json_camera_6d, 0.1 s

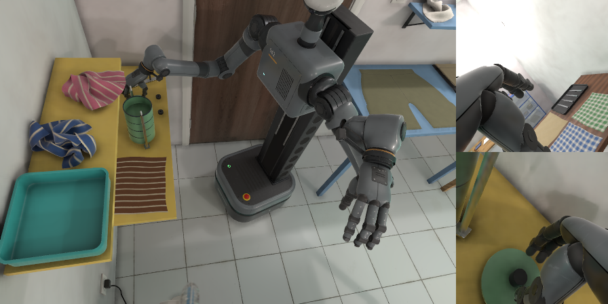R -420 -257 1282, -14 55 82, -93 22 -30, 47, tips 16 15 124, 26 78 125, 6 79 125, -15 79 121. L 268 152 621, -28 86 42, 20 -38 90, 96, tips 17 13 122, 29 -106 123, 6 -107 125, -18 -107 121. Base. Camera 1026, 14 -56 -82
{"right": {"position": [-0.420, -0.257, 1.282], "rotation": [0.344, 0.805, -0.483, -0.929, 0.217, -0.301], "gripper": 0.047, "thumb": [0.016, 0.015, 0.124], "index": [0.026, 0.078, 0.125], "middle": [0.006, 0.079, 0.125], "ring": [-0.015, 0.079, 0.121]}, "left": {"position": [0.268, 0.152, 0.621], "rotation": [-0.940, -0.334, 0.064, 0.197, -0.381, 0.903], "gripper": 0.096, "thumb": [0.017, 0.013, 0.122], "index": [0.029, -0.106, 0.123], "middle": [0.006, -0.107, 0.125], "ring": [-0.018, -0.107, 0.121]}, "base": [0.000, 0.000, 0.000]}

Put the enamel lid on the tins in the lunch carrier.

{"right": {"position": [-0.421, -0.256, 1.284], "rotation": [0.344, 0.806, -0.482, -0.929, 0.216, -0.302], "gripper": 0.046, "thumb": [0.017, 0.017, 0.124], "index": [0.027, 0.077, 0.125], "middle": [0.006, 0.077, 0.125], "ring": [-0.015, 0.077, 0.121]}, "left": {"position": [0.268, 0.152, 0.621], "rotation": [-0.940, -0.334, 0.064, 0.197, -0.381, 0.903], "gripper": 0.096, "thumb": [0.017, 0.013, 0.122], "index": [0.029, -0.106, 0.123], "middle": [0.006, -0.107, 0.125], "ring": [-0.018, -0.107, 0.121]}, "base": [0.000, 0.000, 0.000]}
